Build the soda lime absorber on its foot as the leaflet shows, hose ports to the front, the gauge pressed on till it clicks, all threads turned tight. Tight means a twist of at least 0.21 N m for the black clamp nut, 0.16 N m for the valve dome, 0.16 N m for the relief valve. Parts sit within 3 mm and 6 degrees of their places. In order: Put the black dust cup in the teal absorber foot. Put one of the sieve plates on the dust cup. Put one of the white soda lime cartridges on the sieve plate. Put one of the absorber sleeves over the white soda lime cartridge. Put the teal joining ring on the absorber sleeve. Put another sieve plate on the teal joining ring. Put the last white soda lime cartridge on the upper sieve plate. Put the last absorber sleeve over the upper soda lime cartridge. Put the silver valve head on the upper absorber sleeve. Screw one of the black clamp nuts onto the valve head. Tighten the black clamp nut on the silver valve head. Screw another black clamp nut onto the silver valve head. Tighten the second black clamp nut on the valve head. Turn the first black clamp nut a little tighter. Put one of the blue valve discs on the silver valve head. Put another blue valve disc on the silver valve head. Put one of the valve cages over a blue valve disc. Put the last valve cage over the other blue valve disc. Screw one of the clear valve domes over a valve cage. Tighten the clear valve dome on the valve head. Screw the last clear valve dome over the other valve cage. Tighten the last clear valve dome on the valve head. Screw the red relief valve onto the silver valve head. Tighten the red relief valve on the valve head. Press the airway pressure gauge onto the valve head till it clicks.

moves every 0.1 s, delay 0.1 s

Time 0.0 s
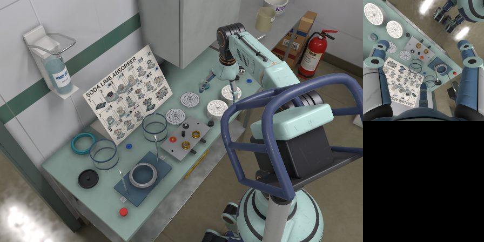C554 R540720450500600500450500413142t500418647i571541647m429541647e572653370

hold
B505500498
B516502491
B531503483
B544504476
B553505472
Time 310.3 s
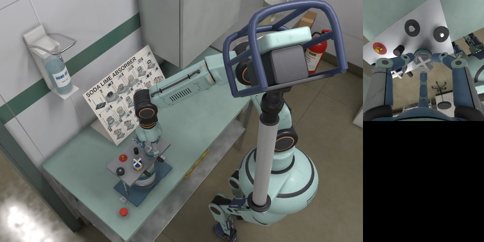C554 R471755410500600500599500488043t500472646i524514646m472516646e550662423

Rt500533482i461477470m540477473
hold
Ri462478471m538477474
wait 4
R501498500
hold
hold
R501498500500522500500
R502499499500545500500
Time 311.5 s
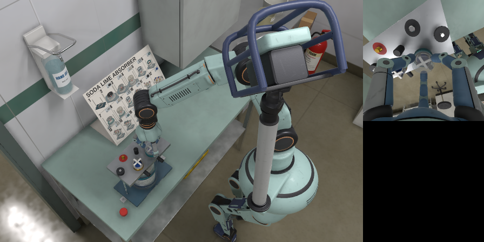C554 R471755410500600500599500484041t500473645i523513646m473517646e550662423

R501500499500553500500
R501500500500554500500
R501500500500554500500
R501501499500554500500
R500500499500553500500
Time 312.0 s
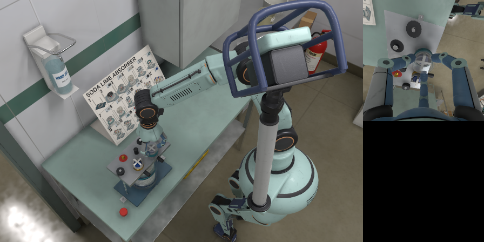C554 R471755410500600500539500408041t500473645i523513646m474517646e551662423

R500500499500553500500
R500500499500554500500
R500500499500554500500
R499500499500554500500
R499500499500554500500
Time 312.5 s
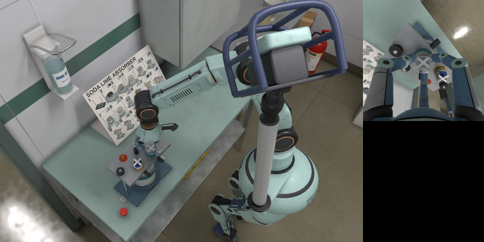C554 R471755409500600500442500419041t500473645i523513646m474517646e551662423

R500500499500554500500i461479471
R500500500500554500500
R499500500500553500500
R499501500500554500500
R499501500500554500500
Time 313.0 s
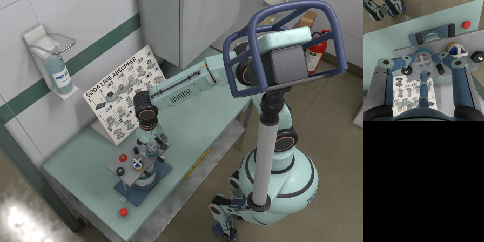C554 R471755409500600501400500508041t500473645i523514646m473517646e550662423

R499500501500554501500
R499499501500553501500
R500499501500553500500
R500499502499554500500
R500499502500554500500
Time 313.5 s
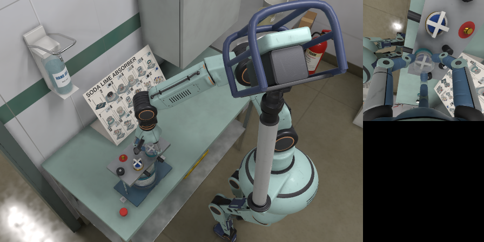C554 R470755409500600501454500589041t500473645i523514646m474517646e550662423

R500499502500555500500
R501499502500555500500
R501499501500554500500
R501499501500554500500
R502499501500554500500
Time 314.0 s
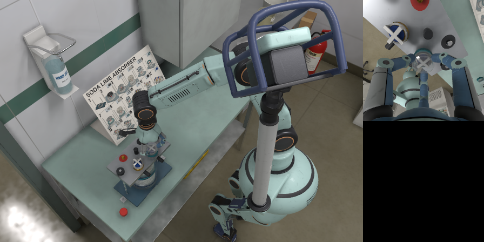C554 R470755409500600500553499585041t500473645i523513646m474517645e550662423

R502499501500551500500t500524489i468484481m530481483
R502499501500531500500t500509497i488494496m511493496
R501499500500511500500t500499500i501500500m499500500
R501499500t500497500i502502500m498502500
R501499500500496500500t500496500i503503500m496503500
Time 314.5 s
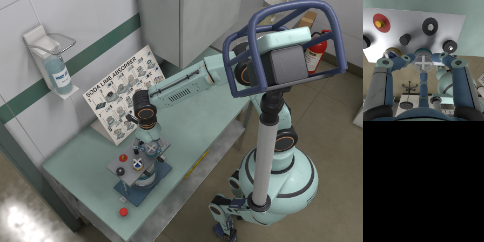C554 R470755410501600500591499541045t500470646i525514646m472517646e550662423

R500500500500476500500t500494500i507505500m495503500
R500500499500456500500t500494500i506504500m496501500
R500500499500448500500t500497500i504502500m499499500
R500500500500446500500
R500500500499445500500
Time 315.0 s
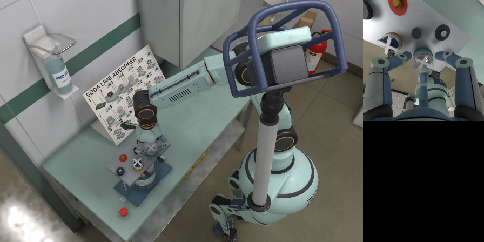C554 R471755410500600501548499588058t500463646i532518646m468519646e550662423

R500500500499445500500
R500500500500446500500
R500500500500446500500
R501500500500445500500
R501500500500446500500m500500501
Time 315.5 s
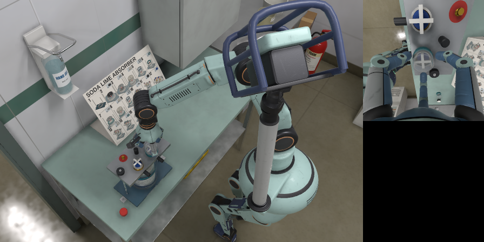C554 R471755410500600500449500586057t500463646i532518646m468519646e550662423

R500500500500445500500
R500500500500446500500
R500500500500445499500
R500500500500445499500
R500500500500445500500
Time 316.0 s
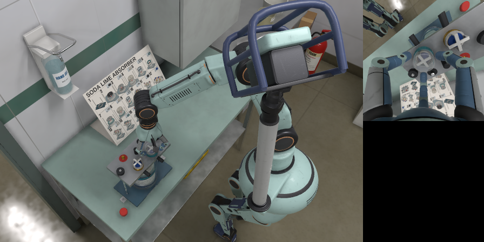C554 R471755410500600500400500499058t500463646i532518646m468519647e550662423

R500500500500446500500
R500500499500446500500
R500500499500446500500
R500500500500446500500
R500500500500445500500
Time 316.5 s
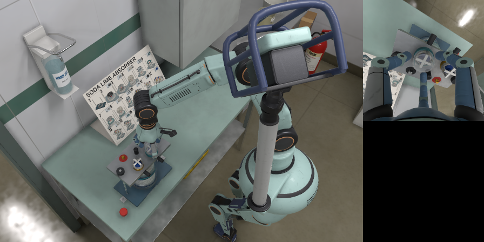C554 R471755409500600500449500414058t500463646i532518646m468519647e550662423

R500500500500445500500
R500500500500445500500
R500500500500446500500
R500500500500446500500
R500500500500445500500
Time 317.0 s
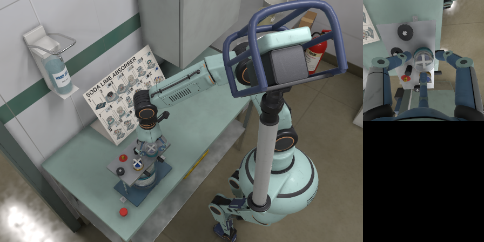C554 R471755410500600500548500412058t500463646i532518646m468519647e550662423

R501500499500445500500t500504501i496498501m505497500
R501500499500446500500
R500500500500449500500t500505500i496498500m505497500
R500500500500469500500t500506500i495497500m505497500
Rt500506500i495497500m505497500
